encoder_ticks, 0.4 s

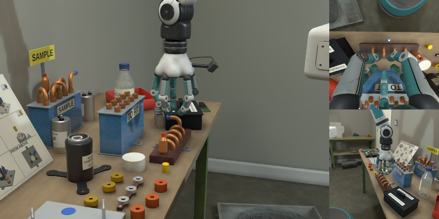R joints 5 42 111 0 27 -58, 543 -42 108, 0 0 -100, 60 80 0, 35, tips 0 -26 147, 24 -8 146, 15 20 146, -15 20 146, -24 -8 147. Torso joints 760. Base. Camera 22 862 414, 50 -82 -29, -85 -52 1
2105,2525,3310,2046,2359,1387,35,0,-26,147,24,-8,146,15,20,146,-15,20,146,-24,-8,147,760,0,0,2048

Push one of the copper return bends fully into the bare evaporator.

2104,2586,3288,2046,2315,1388,35,0,-26,147,24,-8,146,15,20,146,-15,20,146,-24,-8,146,760,0,0,2048
